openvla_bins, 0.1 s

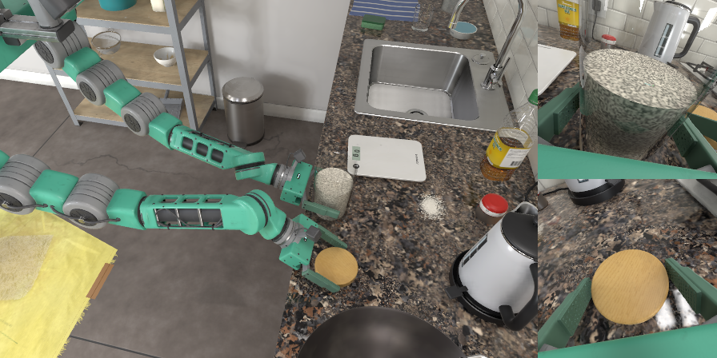R 158 202 925, 80 54 27, -27 71 -65, 104. L 178 45 1019, 94 33 -7, -30 71 -64, 104. Base. Camera 1756, -1 -67 -74

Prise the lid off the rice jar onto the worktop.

127 127 127 128 128 128 255 125 127 128 128 128 128 255 128 128 128
